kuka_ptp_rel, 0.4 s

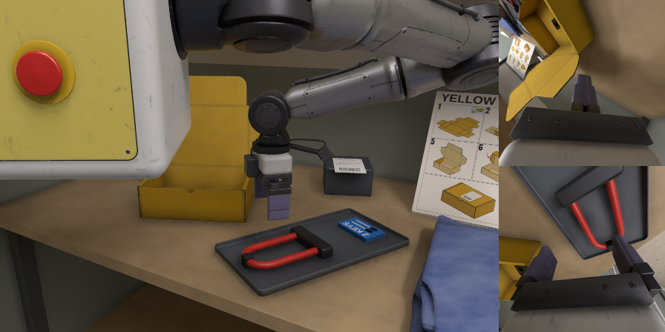R joints 74 62 -108 133 61 -73 -25, 327 -258 100, 1 0 -100, -98 -22 -1, 94. L joints 56 20 -44 61 89 -84 -22, 642 110 167, -8 -70 -71, 70 46 -54, 0. Torso joints 392. Base. Camera -416 -222 417, 95 1 -31, 0 -100 -1

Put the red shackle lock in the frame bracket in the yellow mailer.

R: PTP_REL {A1 -2.67, A2 3.16, A3 -4.01, A4 0.15, A5 -5.92, A6 4.04, A7 -14.62}
